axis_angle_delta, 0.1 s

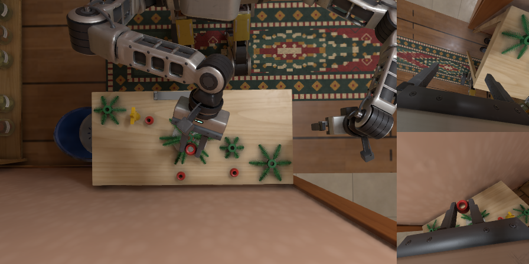R 506 -100 1122, 68 -30 -67, -40 -92 0, 28. L 476 318 923, 0 0 -100, 0 -100 0, 110. Camera 478 -62 1836, -1 -2 -100, 7 100 -3

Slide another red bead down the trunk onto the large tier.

right position: -2.4 -1.3 -0.8; rotation: 0.00 0.00 1.00 4.5; gripper: 0.0
left position: 0.0 0.0 0.0
